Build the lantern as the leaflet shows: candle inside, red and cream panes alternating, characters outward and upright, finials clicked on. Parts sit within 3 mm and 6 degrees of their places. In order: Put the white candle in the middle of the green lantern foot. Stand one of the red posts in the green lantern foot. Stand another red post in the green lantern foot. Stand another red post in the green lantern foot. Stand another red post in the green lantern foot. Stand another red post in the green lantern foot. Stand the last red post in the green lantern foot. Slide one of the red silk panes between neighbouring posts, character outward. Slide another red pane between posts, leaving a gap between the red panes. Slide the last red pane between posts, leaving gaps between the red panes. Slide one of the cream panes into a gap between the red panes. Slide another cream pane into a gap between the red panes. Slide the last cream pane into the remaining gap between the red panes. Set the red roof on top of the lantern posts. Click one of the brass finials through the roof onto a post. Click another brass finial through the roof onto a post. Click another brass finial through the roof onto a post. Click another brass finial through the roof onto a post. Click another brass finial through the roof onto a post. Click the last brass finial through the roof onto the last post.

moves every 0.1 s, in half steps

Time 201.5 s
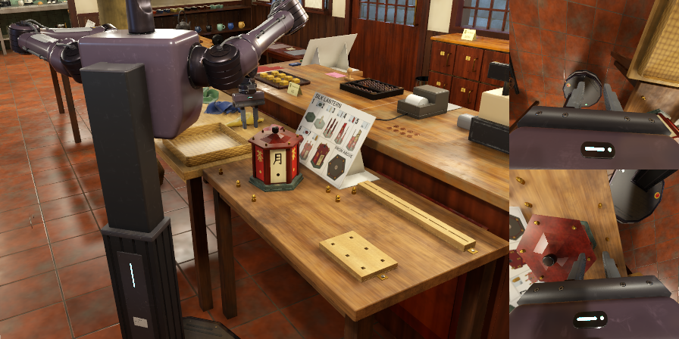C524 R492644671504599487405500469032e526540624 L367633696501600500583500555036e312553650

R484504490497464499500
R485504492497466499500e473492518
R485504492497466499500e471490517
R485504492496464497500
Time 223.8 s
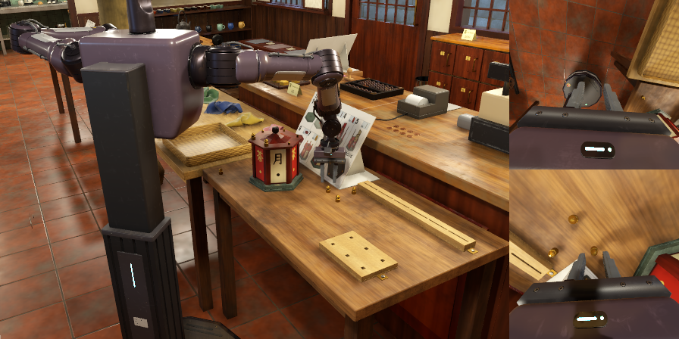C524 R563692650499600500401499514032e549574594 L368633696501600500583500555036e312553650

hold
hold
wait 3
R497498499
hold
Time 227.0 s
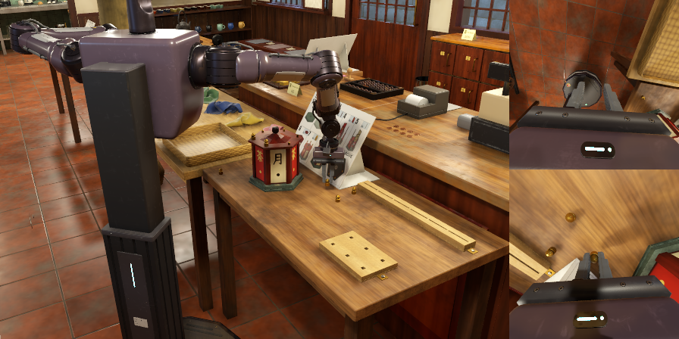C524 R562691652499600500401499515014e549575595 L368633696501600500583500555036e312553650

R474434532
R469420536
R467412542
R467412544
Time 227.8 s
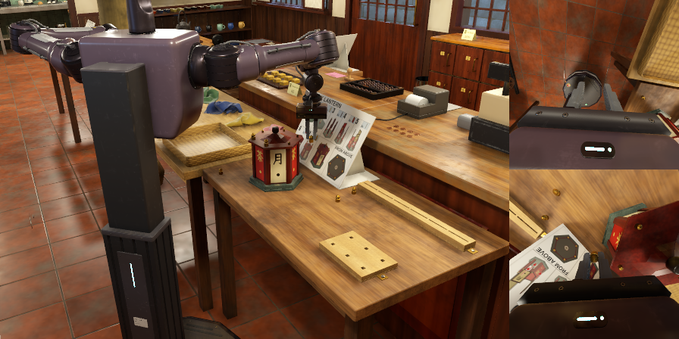C524 R548654673499600500401499515014e547561601 L367633696501600500583500555036e312553650

R452434563
R445452571e452470577
R437472575e441472582
R435482574e436488580
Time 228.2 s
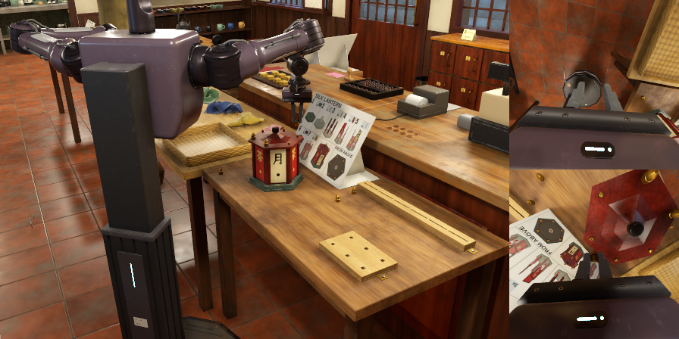C524 R537646687499600500401499515014e538555616 L367633696501600500583500555036e312553650

R438492559
R445498542
R464510523
R484520508500500500500
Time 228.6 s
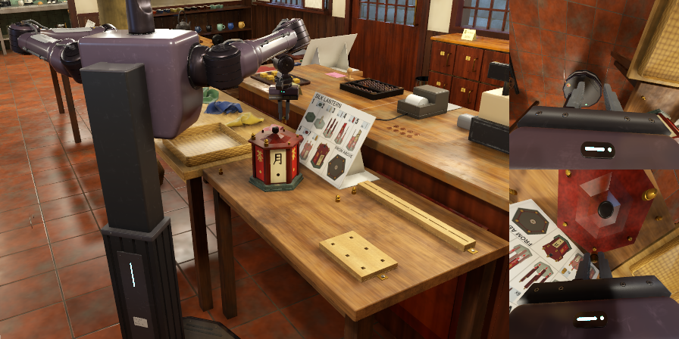C524 R525646698500600499401500515014e528555626 L367633696501600500583500555036e311553649

R497516499
hold
hold
hold
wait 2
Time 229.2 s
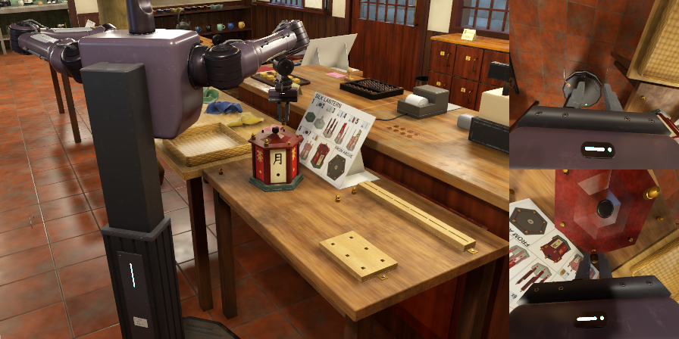C524 R525648698500600499401500515014e528557627 L367633696501600500583500555036e311553649

hold
R502500495
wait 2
R500498496
hold
R500502496
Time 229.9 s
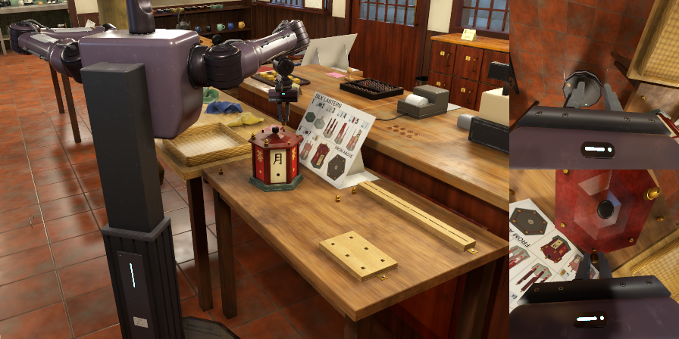C524 R525648698500600499401500515014e528557627 L367633696501600500583500555036e311553649

R502512495
R502516495
R503514496
R501510497
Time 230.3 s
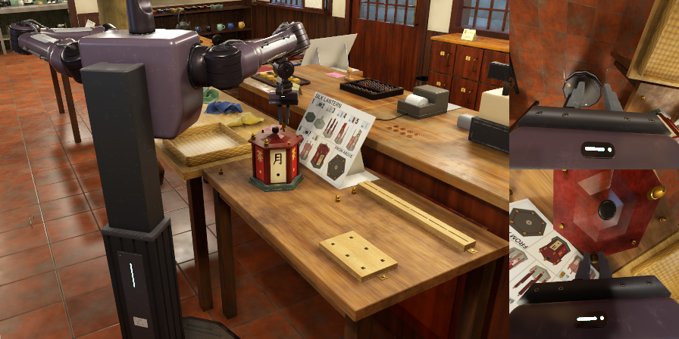C524 R525651698500600499401500515014e528558627 L367633696501600500583500555036e311553649

R500510496
R500512496
R500512496
R500514496
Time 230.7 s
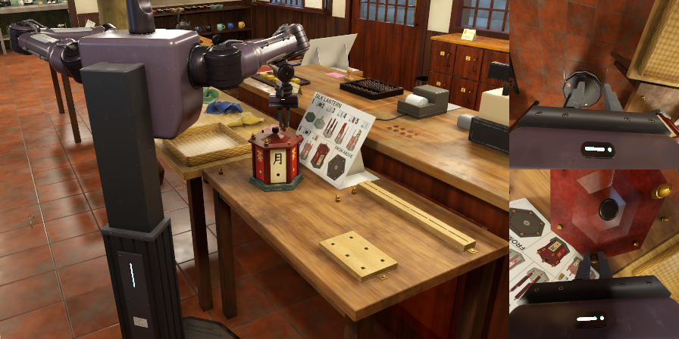C524 R525654698500600499401500515014e528560627 L367633696501600500583500555036e311553649

R501514497
R500516496
R500522496
R502526495
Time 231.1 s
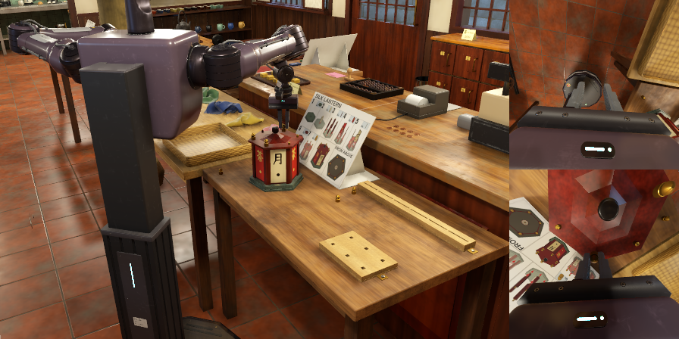C524 R525655698500600500401500515014e527561628 L367633696501600500583499555036e312553650

hold
hold
hold
R501516493
R501506493
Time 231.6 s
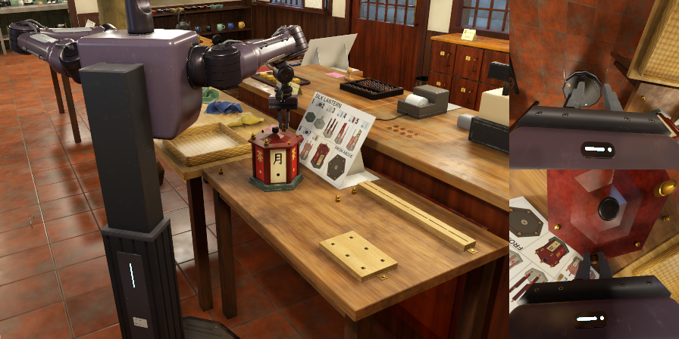C524 R525655698500600500401500515014e527561628 L367633696501600500583499555036e312553650

R501500493
R501494493
R501492493
hold
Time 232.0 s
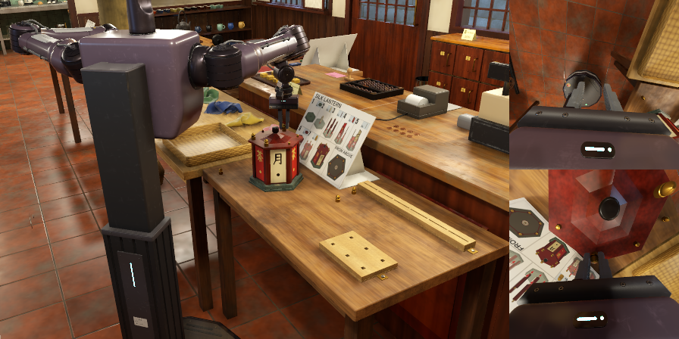C524 R525655698500600499401500515014e528560627 L367633696501600500583500555036e312553649

hold
hold
R501496497
hold
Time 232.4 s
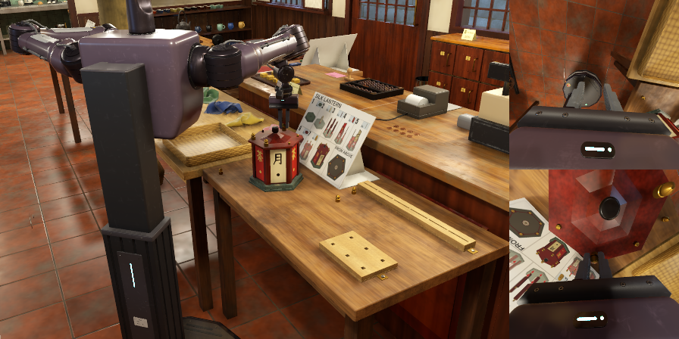C524 R525654698500600499401500515014e528560627 L367633696501600500583500555036e311553649

hold
R500502496
R500504496500500500518
hold
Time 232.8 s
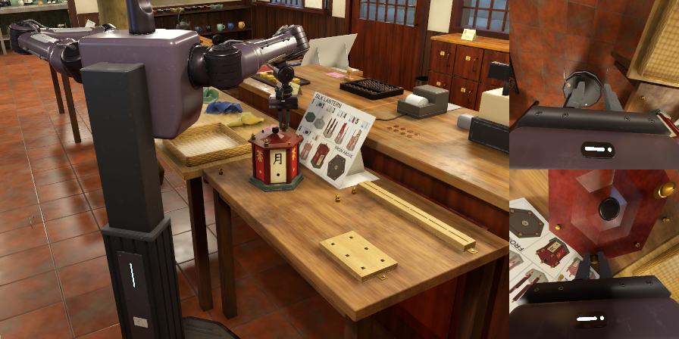C524 R525655698500600499401500515014e528560627 L367633696501600500583500555036e311553649

hold
R500500496
hold
hold
R501496497
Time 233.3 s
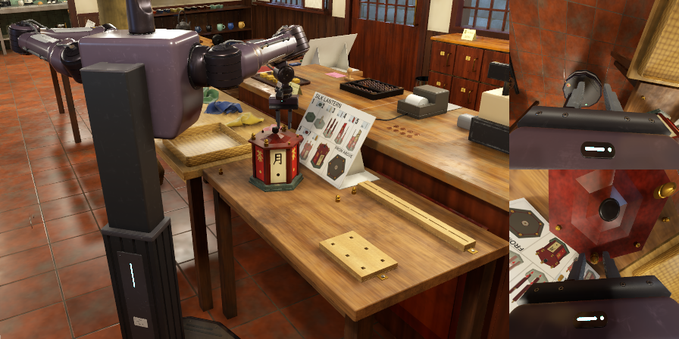C524 R525655698500600499401500515032e528560627 L367633696501600500583500555036e311553649

R499478498
R494462496
R473466496
R451478496
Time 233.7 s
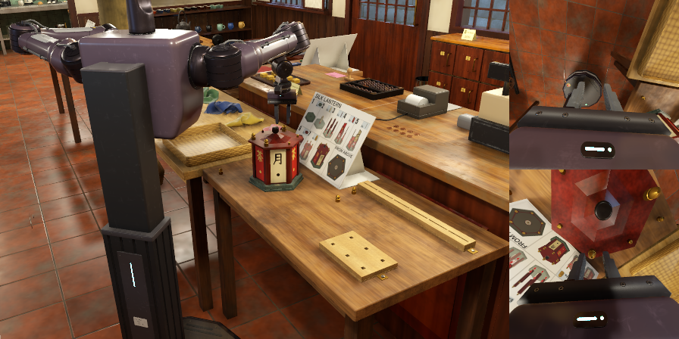C524 R522649698500600499401500515032e528557627 L367633696501600500583500555036e311553649

R429490498
R412500500
R405508499
R403514500e459498530
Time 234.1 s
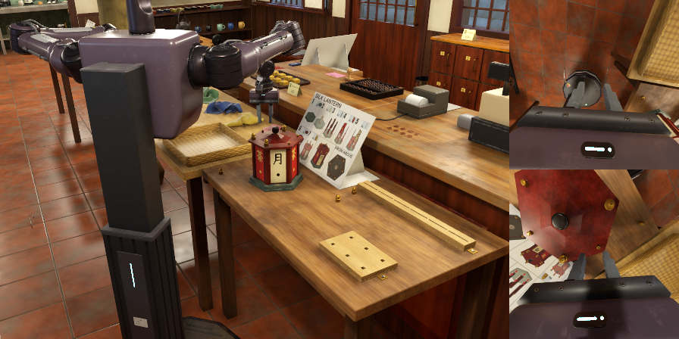C524 R504649698500600499401500515032e524558630 L367633696501600500583500555036e312553649

R407524498e454500533
R411534498e455512530
R421554500
R434568498
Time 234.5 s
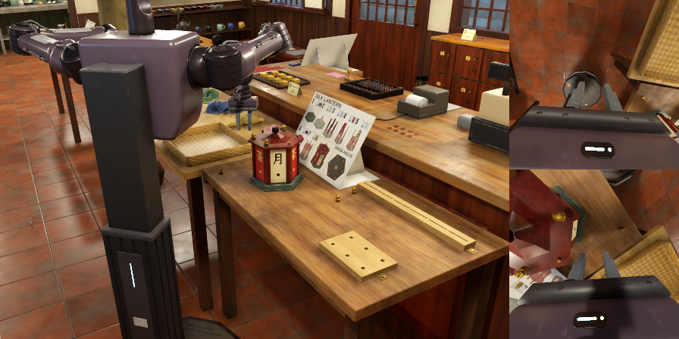C524 R484658699500600499401500515032e514560637 L367633696501600500583500555036e312553649

R441574499
R443578498
R445578497
R445578499
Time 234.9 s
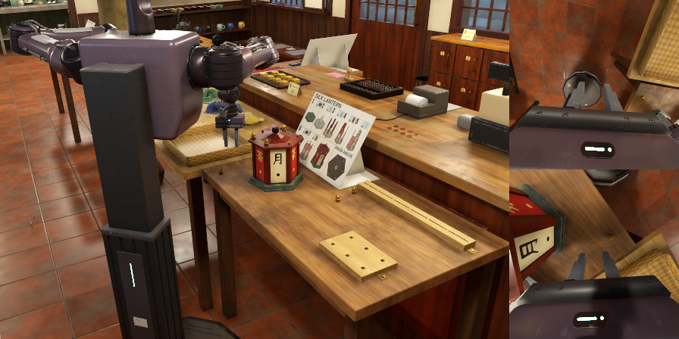C524 R470675699500600499401500515032e503572642 L367633696501600500583500555036e312553649

R450572499
R456562498
R467546497
R478532496
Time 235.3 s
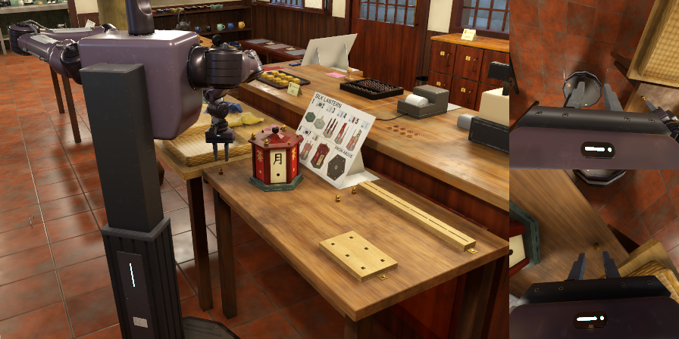C524 R460689699500600499401500515032e492582643 L367633696501600500583500555036e312553649

R490514498
R498502496502500499500
R503498496
hold
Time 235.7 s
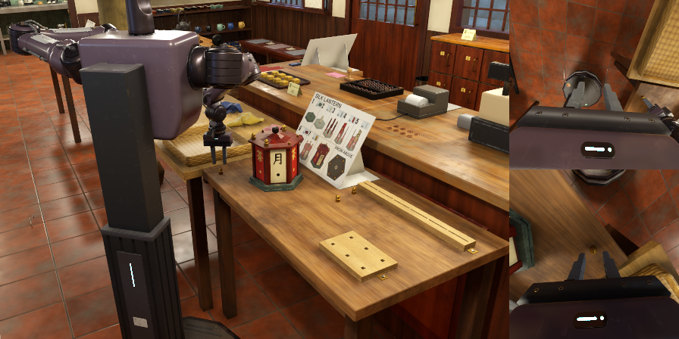C524 R459692699500600499401500515032e490583643 L367633696501600500583500555036e312553650

hold
hold
R503514496
R504530498
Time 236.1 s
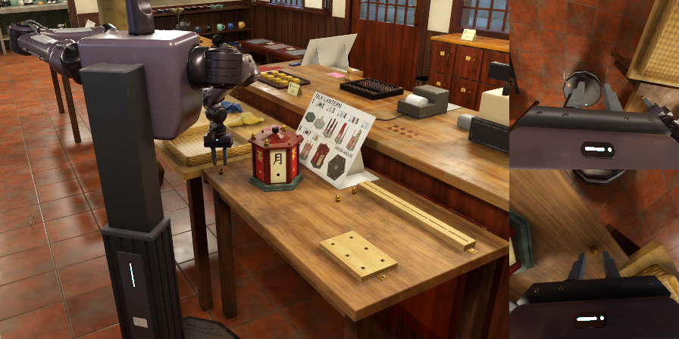C524 R459694699500600499401500515032e489584643 L367633696501600500583500555036e312553650

R503534496
R503528496
R500516496
hold
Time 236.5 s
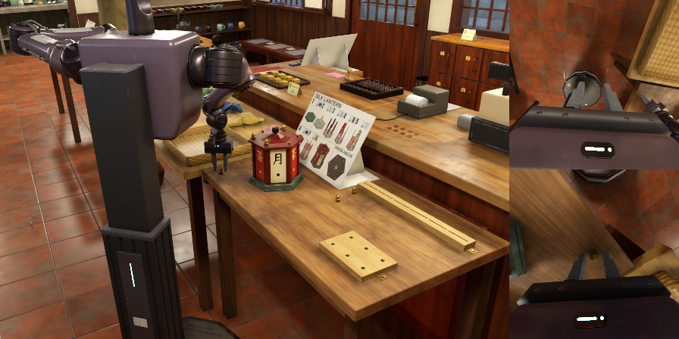C524 R459699700500600499401500515032e485589642 L367633696501600500583500555036e312553650

hold
R503498496501500502474
hold
hold
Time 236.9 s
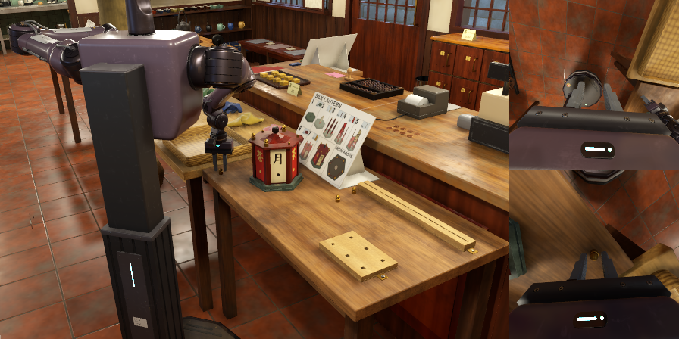C524 R459699700500600500401500515020e486589642 L367633696501600500583500555036e312553650

hold
hold
hold
R502496495
R502488495
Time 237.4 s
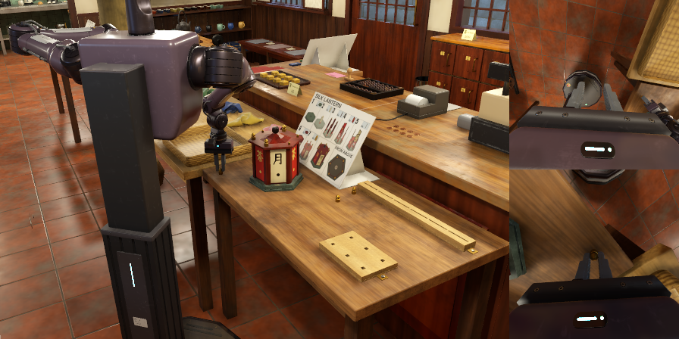C524 R459699700500600500401500515014e486589642 L367633696501600500583500555036e312553650

R503478496
R501474497
R501478497
R502486495
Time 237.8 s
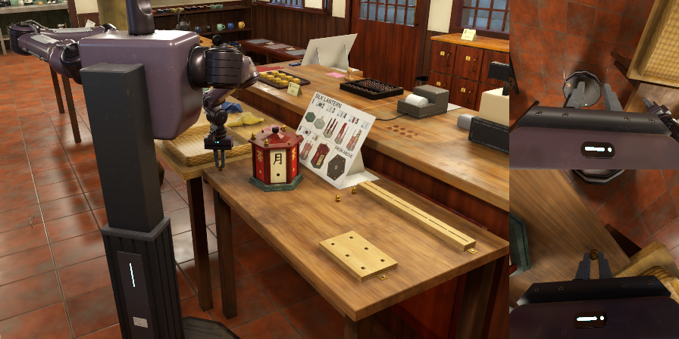C524 R459695700499600500401499515014e489586643 L367633696501600500583500555036e312553650

R503494496
hold
hold
R514480493
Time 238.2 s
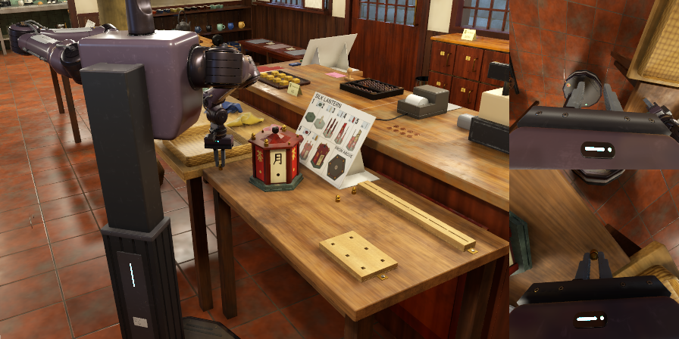C524 R459695700500600500401500515014e489585643 L367633696501600500583500555036e312553649

R529458487
R545442488500500500500
R554432490
R557422493
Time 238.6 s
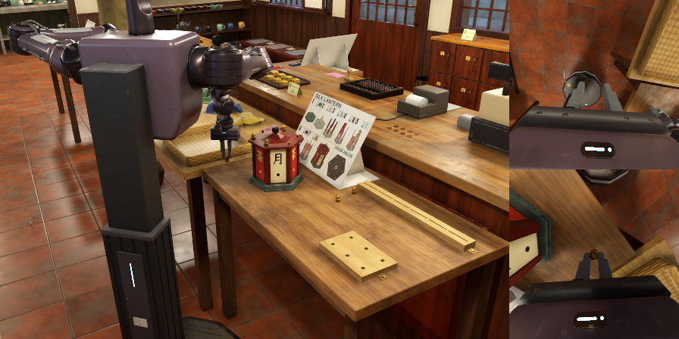C524 R468683698500600500401500515014e502577642 L367633696501600500583500555036e312553650

R559420497
R561420500
R561418500
R562420502
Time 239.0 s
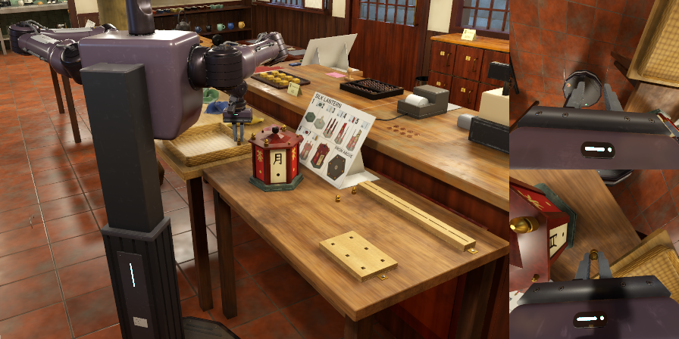C524 R481665698500600500401500515014e513565638 L367633696501600500583500555036e312553649

R564422501
R567428499
R568438497
R562454490
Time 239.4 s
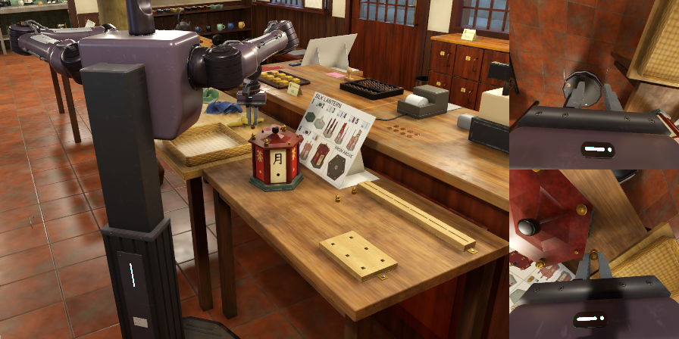C524 R496649699500600500401500515014e521556632 L367633696501600500583500555036e312553649

R553472489e517478485
R533496490e504486495
R516514492e498496501
R504514495
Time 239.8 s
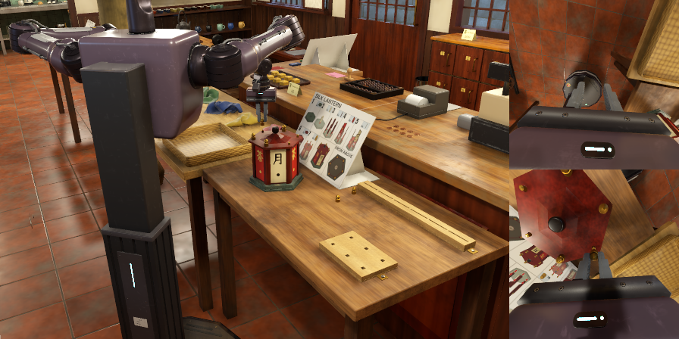C524 R504647697500600500401500515014e524553630 L367633696501600500583500555036e312553649

hold
hold
hold
R502506495
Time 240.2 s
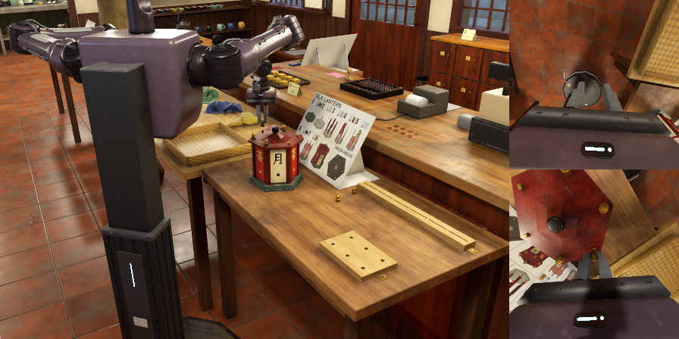C524 R504648697500600500401500515014e524553630 L367633696501600500583500555036e311553649

R502514495
R501516497
R501514497
R501512497
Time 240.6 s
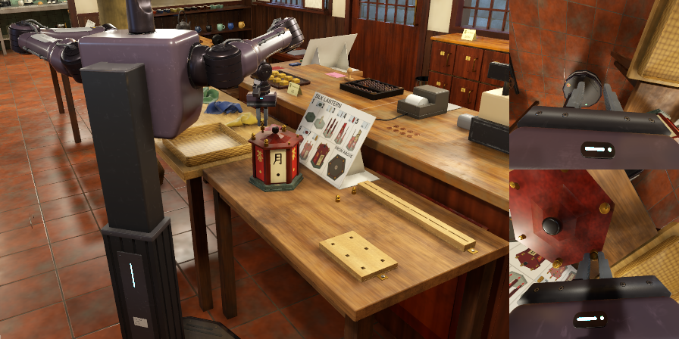C524 R504652697500600500401500515014e523555630 L367633696501600500583500555036e312553649

R503510496
R503510496
R502512495
R500514496
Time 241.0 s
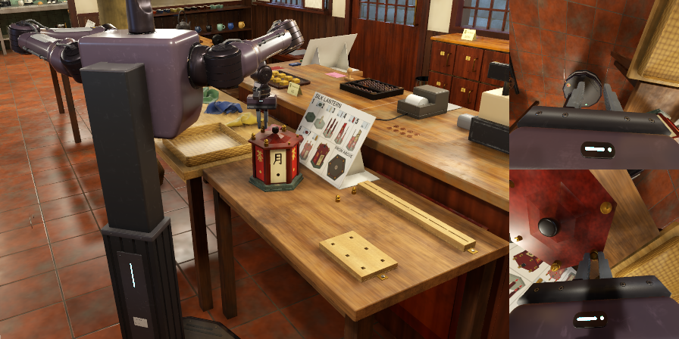C524 R504654697500600500401500515014e523556631 L367633696501600500583500555036e312553649

R501516497
R502520495
R502526495
hold
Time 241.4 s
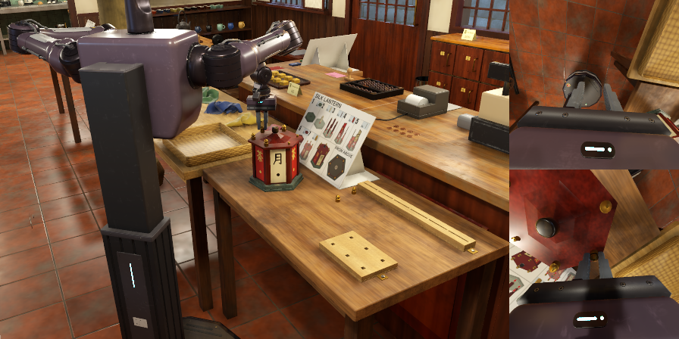C524 R504655698500600500401500515014e523557631 L367633696501600500583499555036e312552650

hold
hold
R503518492
R503510492
R503502492
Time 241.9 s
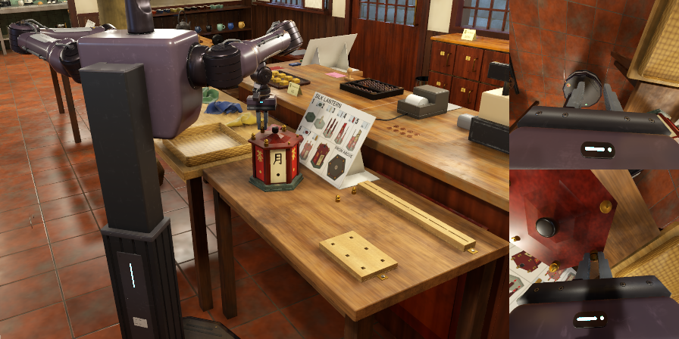C524 R504655698500600500401500515014e523557631 L367633696501600500583500555036e312552650

R502496495
R502492495
hold
R500492496
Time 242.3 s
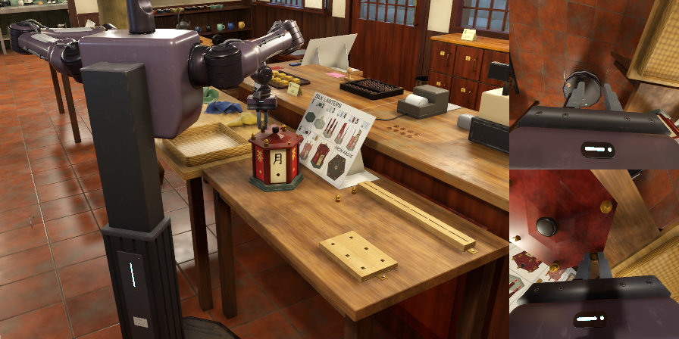C524 R504655697500600500401500515014e523557631 L367633696501600500583500555036e311553649

R500494496
hold
hold
R501500497
R500504496500500500518
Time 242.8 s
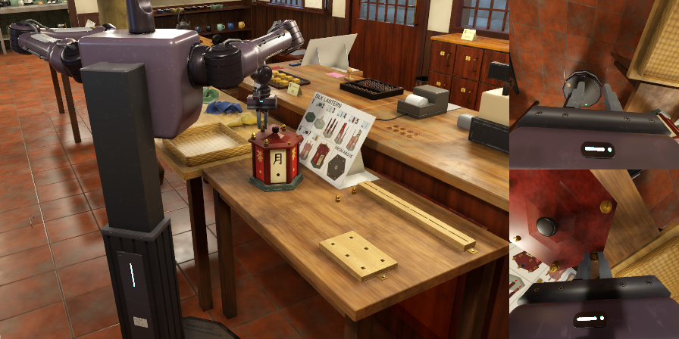C524 R504655697500600500401500515014e523557631 L367633696501600500583500555036e311553649

hold
hold
hold
hold
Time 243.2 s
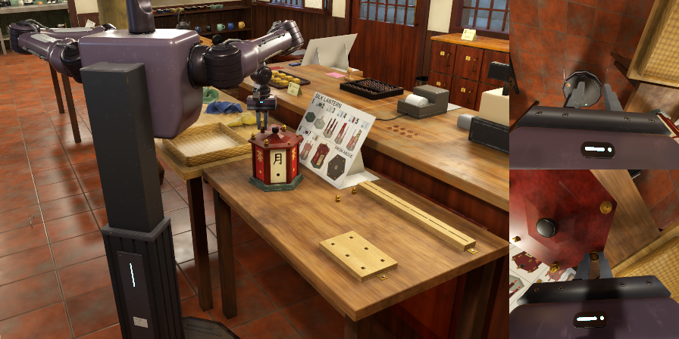C524 R504655697500600500401500515015e523557631 L367633696501600500583500555036e311553649

R503500496
R503496496
R503478496
R508460494
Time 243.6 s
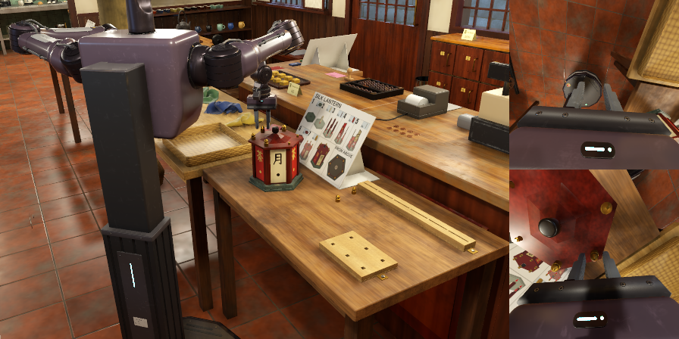C524 R504653697500600500401500515032e524556630 L367633696501600500583500555036e312553649

R527456482
R549460468
R567468454
R577474445
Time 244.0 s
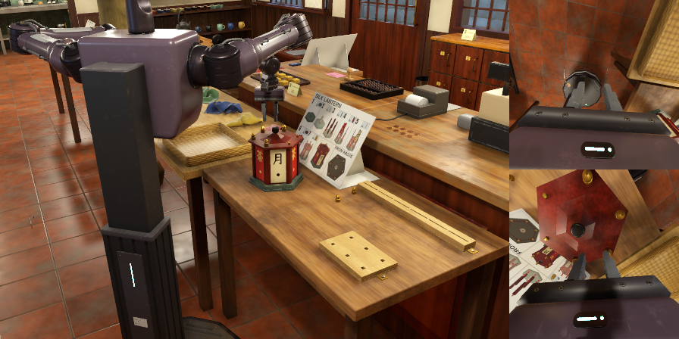C524 R511645693500600500401500515032e531551622 L367633696501600500583499555036e312553649

R578484437
R574496430e543492440
R571512428
R567524429
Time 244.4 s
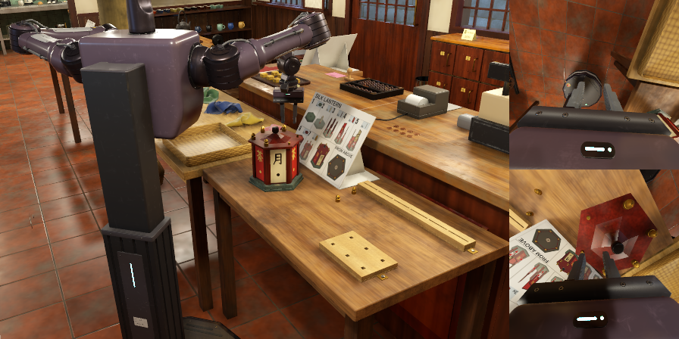C524 R530644677500600500401500515032e542550607 L367633696501600500583500555036e312553649

R563536429
R561544430
R556552433
R550558436
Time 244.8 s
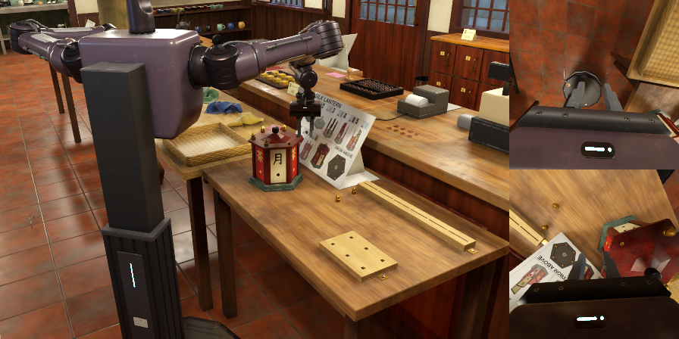C524 R544653662500600500401500515032e549555594 L367633696501600500583500555036e312553650

R548564437e516538458
R546568440e515548459
R545570443
R546570445
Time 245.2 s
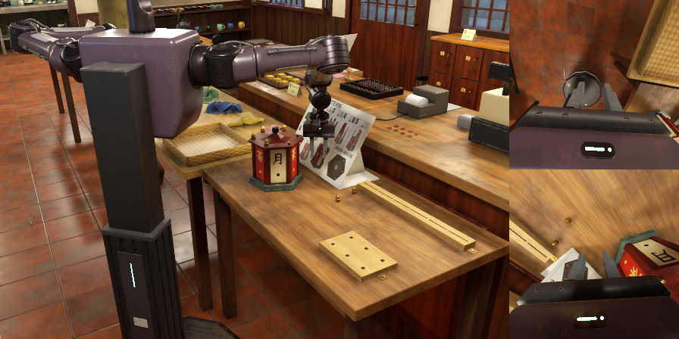C524 R554669649500600499401500515032e552563584 L368633696501600500583500555036e312552650

R546570445
R544568446e502532481
R541562449
R536554457
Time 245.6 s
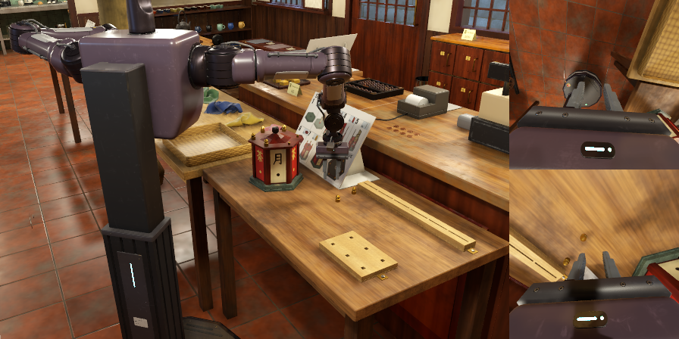C524 R565685637500600499401500515032e553569579 L367633696501600500583500555036e312553650

R528542467
R519530477
R509514486
hold
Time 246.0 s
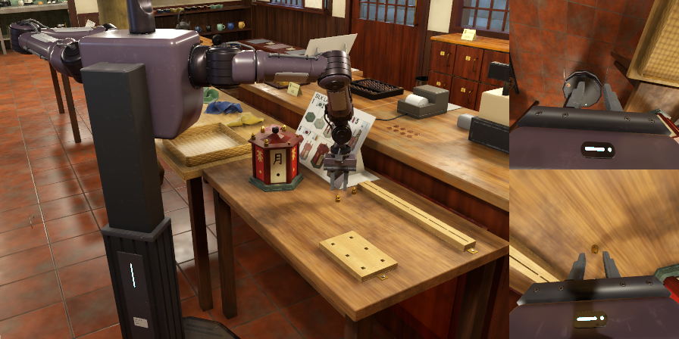C524 R570692632500600500401500515032e553572579 L368633696501600500583500555036e312553650

hold
hold
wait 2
R498498501
R496498502
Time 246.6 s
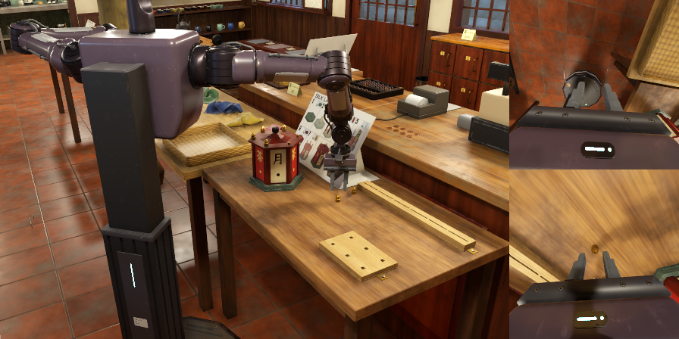C524 R570692632500600500401500515032e553572579 L368633696501600500583500555036e312553650

hold
hold
hold
R497514499
R497530499
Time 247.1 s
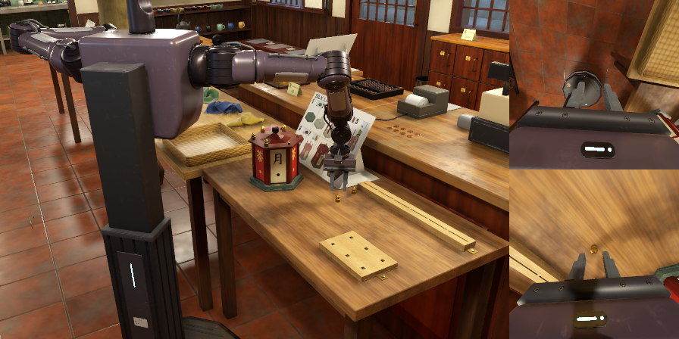C524 R569693632500600500401500515032e552572580 L367633696501600500583500555036e312553650

R497534499
R499528498
R499516498
hold
